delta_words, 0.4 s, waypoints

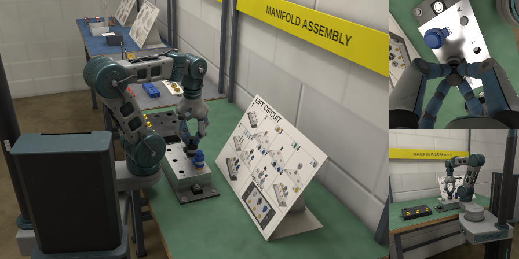R -4 655 1102, 0 100 0, -60 0 80, 23, tips 0 -20 156, 21 0 157, 0 23 156, -22 0 156. Base. Camera 1701, 0 49 87, 100 -1 0

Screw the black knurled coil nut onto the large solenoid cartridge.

R left 2 cw 57 close 15t500519490i469500481m500470482r530500482 B500500500
